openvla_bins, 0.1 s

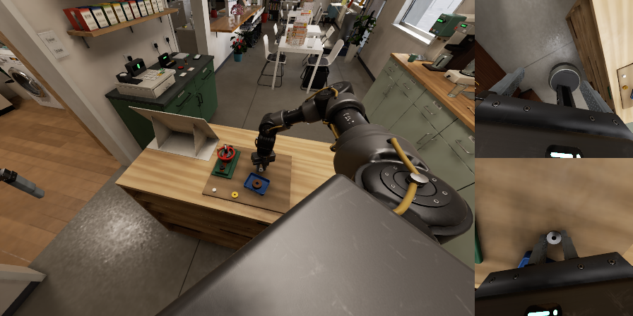R 127 57 855, 0 65 76, 97 -17 15, 27. L -542 112 368, 0 65 76, 82 -43 37, 110. Head -35 49. Camera 713, 0 -65 -76

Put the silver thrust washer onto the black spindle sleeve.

128 125 125 128 128 128 0 128 128 128 128 128 128 255 128 128
